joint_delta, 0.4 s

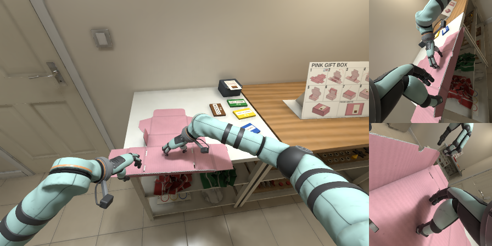R joints 58 35 -55 83 98 -65 -29, 514 -35 874, 18 1 -98, 0 100 1, 62, tips 10 3 104, 17 78 105, 4 77 105. L joints 25 41 -27 134 64 -92 47, 402 119 949, 14 -8 -99, -77 61 -16, 36, tips 13 -15 104, 18 -63 105, 3 -64 105. Torso joints 277. Base. Head -8 38. Camera 124 -11 1411, 73 -11 -68, -14 -99 1

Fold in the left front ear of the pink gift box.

R497498497496496501498501t502500500i501499500m500500500 L549533506496616363642497t500499500i500502500m500501500 T499 B500500500
